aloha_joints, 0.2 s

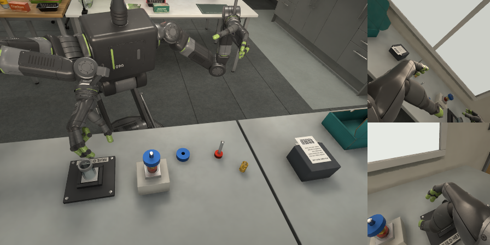R joints 143 52 -121 130 -128 85 -27, 543 -239 168, 62 24 -75, 46 -88 11, 56, tips 15 11 125, 24 82 126, 7 82 125, -10 40 64, -22 39 59. L joints 39 49 38 131 88 -86 92, 410 296 313, 36 -92 -16, -92 -38 8, 96, tips 15 12 123, 21 -106 124, 4 -106 125, -13 -107 122, -28 -104 102. Torso joints 155. Camera 961 -249 668, -57 39 -72, 50 86 7
[0.689, 0.851, 0.659, 2.289, 1.536, -1.508, 1.614, 1.00, 0.015, 0.012, 0.123, 0.021, -0.106, 0.124, 0.004, -0.106, 0.125, -0.013, -0.107, 0.122, -0.028, -0.104, 0.102, 2.489, 0.905, -2.116, 2.268, -2.231, 1.491, -0.468, 0.58, 0.015, 0.011, 0.125, 0.024, 0.082, 0.126, 0.007, 0.082, 0.125, -0.010, 0.040, 0.064, -0.022, 0.039, 0.059, 0.155]

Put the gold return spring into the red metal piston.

[0.687, 0.849, 0.659, 2.289, 1.536, -1.508, 1.612, 1.00, 0.015, 0.012, 0.123, 0.021, -0.106, 0.124, 0.004, -0.106, 0.125, -0.013, -0.107, 0.122, -0.028, -0.104, 0.102, 2.462, 0.806, -2.062, 2.155, -2.206, 1.372, -0.546, 0.59, 0.015, 0.011, 0.125, 0.024, 0.082, 0.126, 0.007, 0.082, 0.125, -0.010, 0.040, 0.066, -0.021, 0.039, 0.059, 0.155]
